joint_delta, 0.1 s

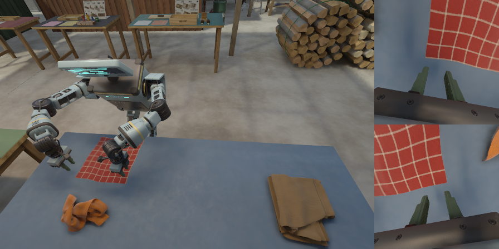R joints 130 22 -99 67 -79 86 -46, 636 -149 883, 0 5 -100, 100 -1 0, 34. L joints 138 25 -112 69 110 -80 -52, 635 186 886, 0 -2 -100, -100 3 -1, 34. Torso joints 326. Base. Camera 1053 625 1736, -68 -12 -72, -13 99 -4

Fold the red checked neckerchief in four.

R479472489476483485509500 L471470497476478514510500 B500500500
